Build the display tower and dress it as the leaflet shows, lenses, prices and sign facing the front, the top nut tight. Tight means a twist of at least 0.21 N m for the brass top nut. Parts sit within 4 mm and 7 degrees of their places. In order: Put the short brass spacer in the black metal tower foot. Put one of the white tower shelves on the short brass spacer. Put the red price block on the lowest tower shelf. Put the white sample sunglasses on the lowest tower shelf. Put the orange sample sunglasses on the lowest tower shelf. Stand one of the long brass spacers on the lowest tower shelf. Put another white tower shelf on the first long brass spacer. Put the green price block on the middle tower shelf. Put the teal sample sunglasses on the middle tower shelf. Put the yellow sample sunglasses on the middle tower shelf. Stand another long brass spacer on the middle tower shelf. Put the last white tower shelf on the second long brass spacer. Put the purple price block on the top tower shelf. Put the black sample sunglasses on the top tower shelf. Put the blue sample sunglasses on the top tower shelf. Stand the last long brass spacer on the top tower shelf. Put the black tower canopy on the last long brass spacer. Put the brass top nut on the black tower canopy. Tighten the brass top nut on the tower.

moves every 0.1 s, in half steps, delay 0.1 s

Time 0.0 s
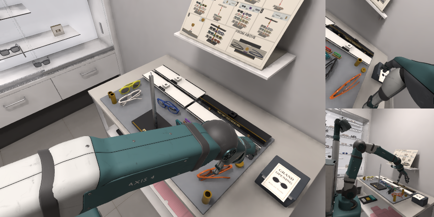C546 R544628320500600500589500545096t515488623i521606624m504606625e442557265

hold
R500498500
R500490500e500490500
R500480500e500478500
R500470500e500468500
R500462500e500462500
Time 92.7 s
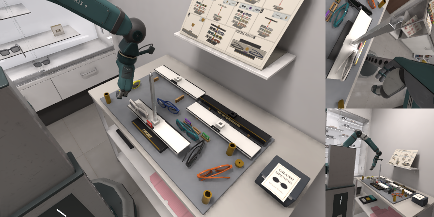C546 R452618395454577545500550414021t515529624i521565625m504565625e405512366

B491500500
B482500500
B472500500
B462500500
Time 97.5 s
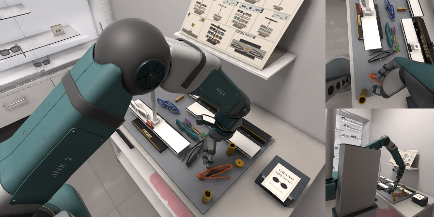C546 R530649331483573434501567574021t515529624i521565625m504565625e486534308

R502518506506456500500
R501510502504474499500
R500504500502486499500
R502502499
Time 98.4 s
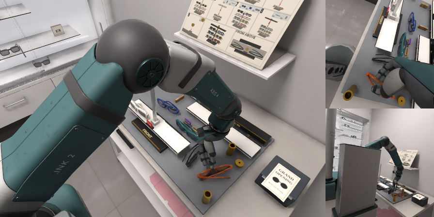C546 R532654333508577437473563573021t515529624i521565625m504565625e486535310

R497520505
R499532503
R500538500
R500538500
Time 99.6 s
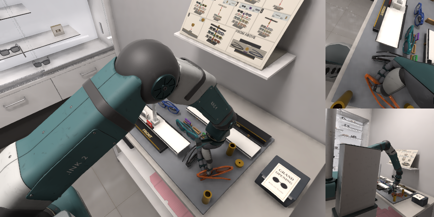C546 R532667334508577436473563573014t515532624i521561625m504561625e490543313

R499506498t501507498i500498499m500499499
hold
Ri500497499
R500500500
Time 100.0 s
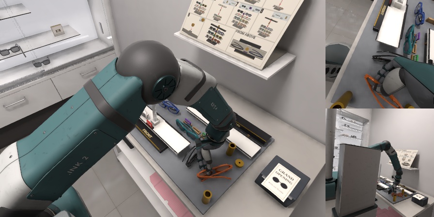C546 R532667334508577436473563573009t515536623i521559625m504560624e490544313

Rm500498500
Ri500498500
Rt500502500
R500496500
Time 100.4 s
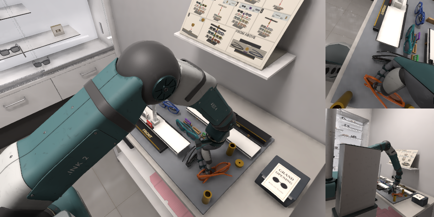C546 R532668334508577436473563573006t516537623i521558624m504560625e490544313

R500482500t500503499i500498499m500498499
R498466501500498500500t500504499m500497499
R493452504501490502500i500498499
R487444511499480504500m500498500
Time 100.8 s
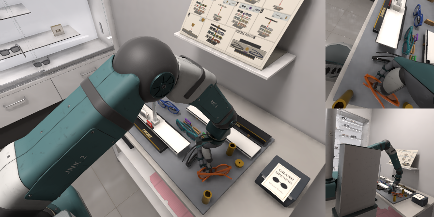C546 R532664334508577437472563573005t515538623i521557624m504559624e489541312

R477446520497462511500t501503499m500499500
R467454527497444518500
R462464531498436520500
R460468532499432521500
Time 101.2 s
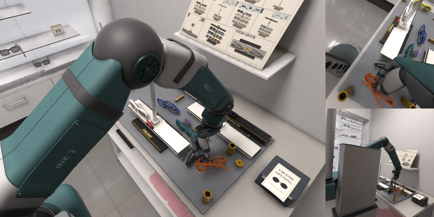C546 R527653337520577440449561561005t515538623i521557624m504558625e483535314

R461470529499432521500
R465472528501434523500
R466476526501436523500
R468478525502438525500m500498499
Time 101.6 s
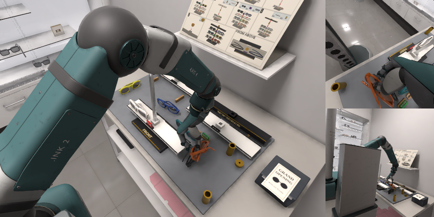C546 R520646345535582454417550526005t515538623i521557624m504558625e478533318

R468480525502440525500
R468486523502442527500
R467494521501442529500
R469500521502444531500m500499500
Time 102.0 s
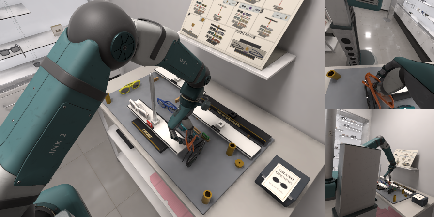C546 R512642351536589473407533486004t515538623i521557624m504558624e474532321

R469506521502446531500
R469508522502448531500
R473512521502454531500
R478514517500460527500
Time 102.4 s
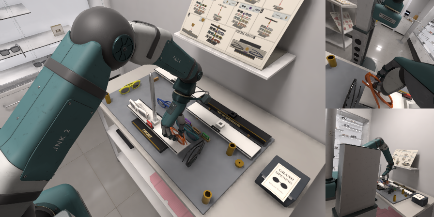C546 R505643356522597486415512448004t515538623i521557624m504558625e472536326

R485512511500472521500
R490508507500484513500
R495504504500492506500
hold
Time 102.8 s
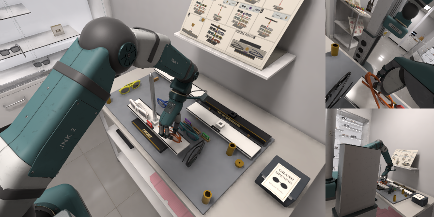C546 R501646360509599490428500431004t516538623i521557624m504558625e472541330

R498500501
hold
R500500500
Rm500499499
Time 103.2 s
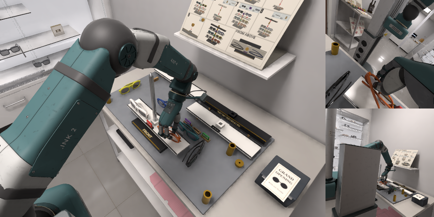C546 R500646360508599490429499430004t516538623i521557624m504558625e472542330

R500498500
R501490497499506496500
R501482496495514491500
R501472491491524484500
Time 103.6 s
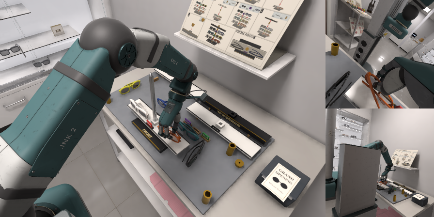C546 R501645360509599490427499431004t516538623i521557624m504557624e472541330

R503464491487532479500
R505462488484540476500
R506466487481546473500
R506474487476550472500
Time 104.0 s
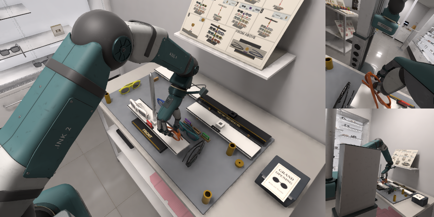C546 R502638357519596478414506449004t516538623i521557624m504557624e471537328

R506480487474552471500
R509486489474554471500
R509490489473556469500
R511494488473556469500
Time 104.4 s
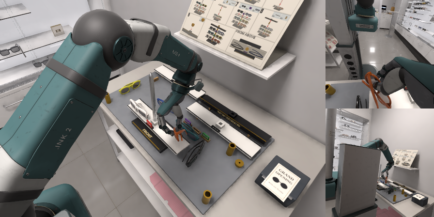C546 R503633354525584452403520483004t516538623i521557624m504557624e472538327

R511494488471556469500
R513494489471558469500
R513496489471560467500
R515498489469560468500
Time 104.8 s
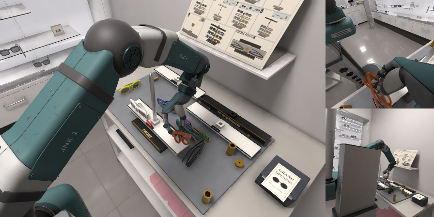C546 R505631350516565426411542517004t516538623i521557624m504557624e475541328

R515500487469560468500
R515500487468562466500
R515500489468562466500
R517502488467564469500
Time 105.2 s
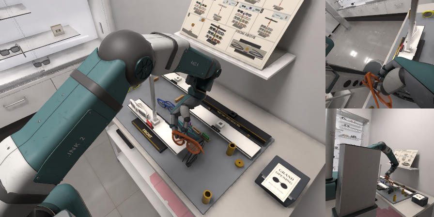C546 R508630347491544411438567540004t516538623i521557624m504558624e480546326

R518504486465564469500
R518504486465564469500
R518504486464564467500
R516506484465562469500
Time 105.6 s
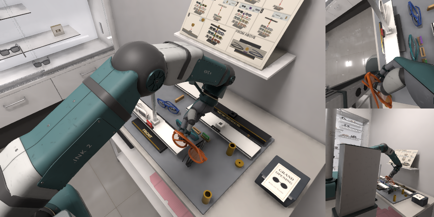C546 R511630344456527414476589540004t516538623i521557624m504558624e485549323

R516506484463562470500
R516506484461564471500
R516506484461564471500
R516506484461562471500
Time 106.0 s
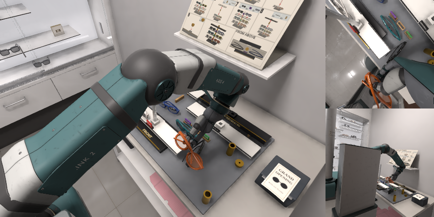C546 R513631341425518437511598515004t516538623i521557624m504558624e490550319

R513506483461562471500
R513508483459562471500
R512510484457562472500
R512510486457562472500
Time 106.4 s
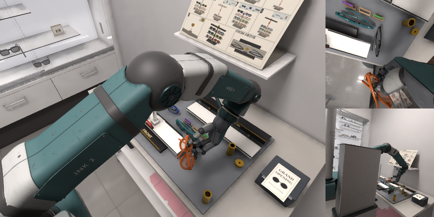C546 R516633338407523471530592476004t516538623i521557624m504558624e492549314

R512508486458560474500
R510508486456558474500
R508510487456558474500
R509510489456558474500
